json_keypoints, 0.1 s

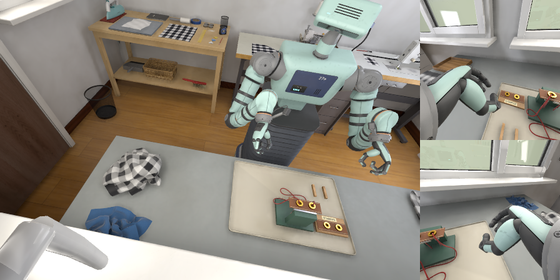R 488 -193 995, 43 49 -76, 75 -66 0, 9, tips 15 24 91, 14 55 91, 5 37 62. L 487 187 997, 43 -48 -76, -74 -67 0, 9, tips 15 -24 90, 15 -55 91, 5 -36 62. Base. Camera 959 -380 1558, -65 -4 -76, -16 98 9
{"right": {"points": [436.8, -251.9, 1086.1, 476.9, -183.6, 994.7, 498.9, -203.0, 994.6], "thumb": [14.5, 23.8, 90.6], "index": [14.5, 55.0, 91.4], "middle": [5.5, 36.5, 62.5]}, "left": {"points": [434.7, 244.0, 1088.3, 475.9, 176.9, 996.6, 497.6, 196.5, 996.6], "thumb": [14.5, -24.1, 90.4], "index": [14.8, -55.3, 91.4], "middle": [5.5, -36.4, 62.0]}, "base": [0.0, 0.0, 0.000]}

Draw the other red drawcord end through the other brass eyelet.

{"right": {"points": [436.4, -253.1, 1086.4, 476.7, -185.1, 994.9, 499.0, -204.9, 994.8], "thumb": [14.5, 24.0, 90.4], "index": [14.9, 54.4, 91.6], "middle": [4.7, 36.4, 62.5]}, "left": {"points": [434.4, 243.8, 1088.5, 475.6, 176.6, 996.7, 497.3, 196.3, 996.8], "thumb": [14.5, -24.4, 90.6], "index": [14.8, -55.6, 91.3], "middle": [5.5, -36.5, 61.9]}, "base": [0.0, -0.1, 0.000]}
